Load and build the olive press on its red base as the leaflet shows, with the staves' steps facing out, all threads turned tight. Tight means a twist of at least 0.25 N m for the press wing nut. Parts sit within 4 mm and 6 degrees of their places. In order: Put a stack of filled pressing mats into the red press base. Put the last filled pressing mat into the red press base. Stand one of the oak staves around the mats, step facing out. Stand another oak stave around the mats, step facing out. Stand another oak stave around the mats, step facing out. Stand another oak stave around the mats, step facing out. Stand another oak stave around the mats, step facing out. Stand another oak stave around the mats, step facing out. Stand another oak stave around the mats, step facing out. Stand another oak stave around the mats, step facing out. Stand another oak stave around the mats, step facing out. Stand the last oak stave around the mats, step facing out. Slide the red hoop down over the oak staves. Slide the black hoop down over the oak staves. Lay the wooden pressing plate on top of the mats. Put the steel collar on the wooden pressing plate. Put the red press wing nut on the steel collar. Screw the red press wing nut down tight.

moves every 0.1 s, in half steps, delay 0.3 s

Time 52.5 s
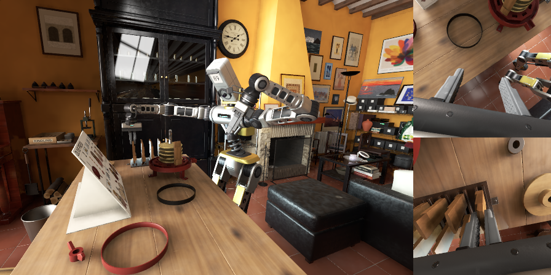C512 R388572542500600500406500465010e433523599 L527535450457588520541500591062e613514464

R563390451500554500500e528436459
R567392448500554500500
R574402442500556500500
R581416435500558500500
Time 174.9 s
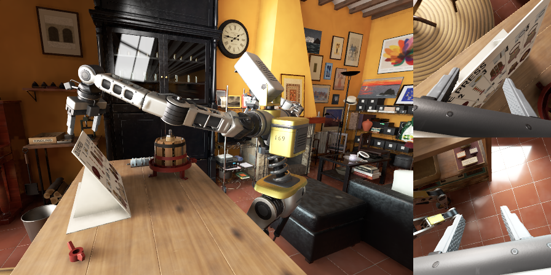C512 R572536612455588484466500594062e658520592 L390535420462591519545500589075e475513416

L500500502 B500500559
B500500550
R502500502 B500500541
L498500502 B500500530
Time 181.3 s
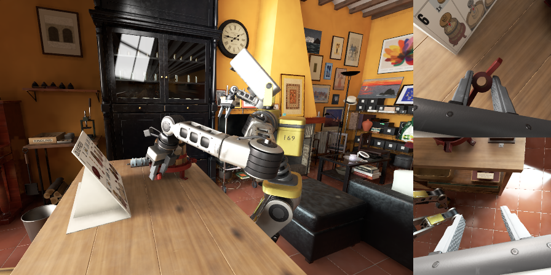C512 R531536600463588470437500578062e616519610 L459572418466590527563501577031e537539365

L507456616500528498500
L495456615502528500500
L484458614502528500500
L480458615502526500500e411448570
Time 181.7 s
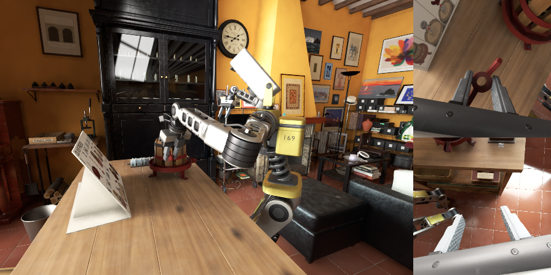C512 R531536600463588470437500578062e616519610 L466562443474591533579501562031e525533368

L478458613500524500500e418442581
L476456611500524502500
L476456613502526502500
L478458613502526500500
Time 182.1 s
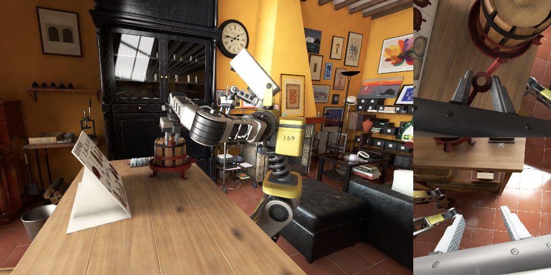C512 R531536600463588470437500578062e616519610 L462553468481591538589500545031e503522381

L478458611500526500500
L480460607500524502500
L482468593502520502500
L486478572502516502500
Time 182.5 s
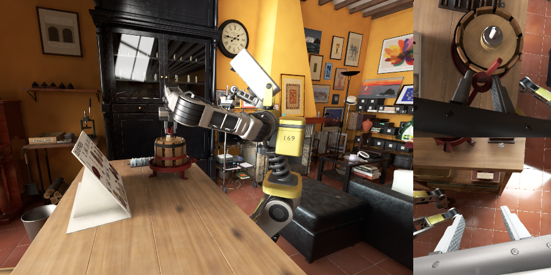C512 R531535600463588470437500578062e616519610 L456544492489591541596500527031e488512401

L490498541500510500500
L496516517500504500500
L498516504
hold
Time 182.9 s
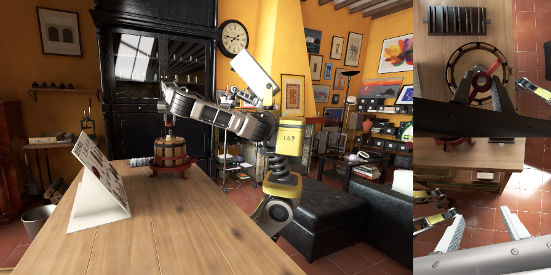C512 R531536600463588470437500578062e616519610 L453538511495591542599500513031e482507422

hold
hold
hold
L500498498
hold
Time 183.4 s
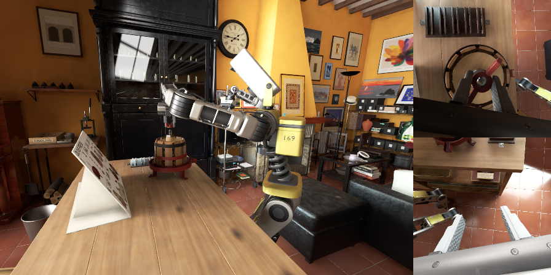C512 R531536600463588470437500578062e616519610 L452541512495591542599500512031e481508424

L500500498
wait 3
L500502500
L500506500
L502510502
L502510502
L500510500
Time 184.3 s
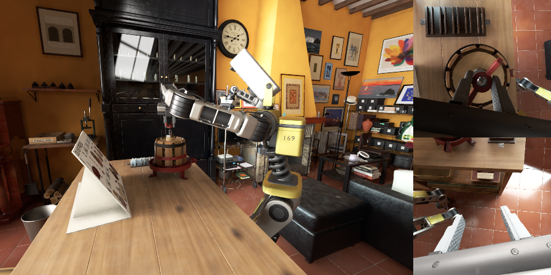C512 R531536600463588470437500578062e616519610 L452541512495591542599500512031e481509424

L500510500
L500512500
L500510500
L500510500
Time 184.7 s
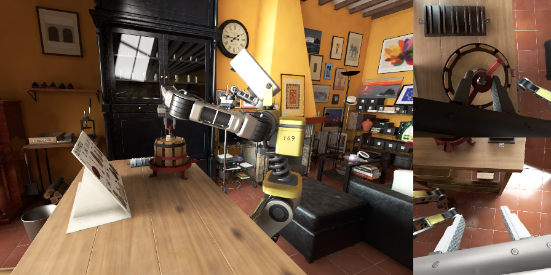C512 R531536600463588470437500578062e616519610 L452543512495591542599500512031e481510423

L500510500
L500510500
L500508500
hold
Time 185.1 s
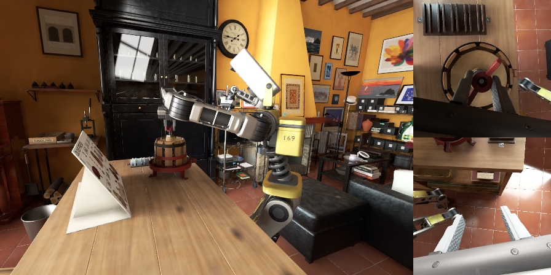C512 R531535600463588470437500578062e616519610 L452546512495591542599500512031e481511423

L500500500
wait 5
L502500500500504500500
L502500500500520500500
L502500500500540500500
L504500500500556500500
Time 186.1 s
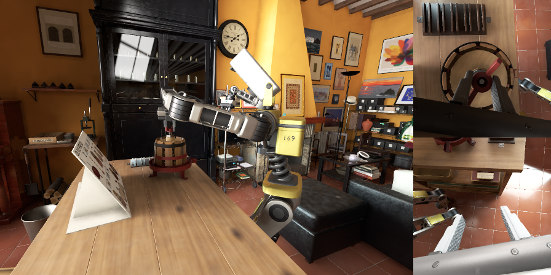C512 R531536600463588470437500578062e616519610 L452547512495591542599500512031e481511423

L504500500500564500500
L504500500500556500500
L502500500500542500540
L502500500500524500540
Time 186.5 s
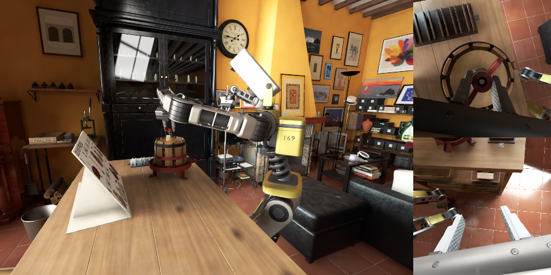C512 R531536600463588470437500578062e616519610 L453547512506591542599500485031e479513425

L500502500500508500540
L500502500500502500518
hold
hold
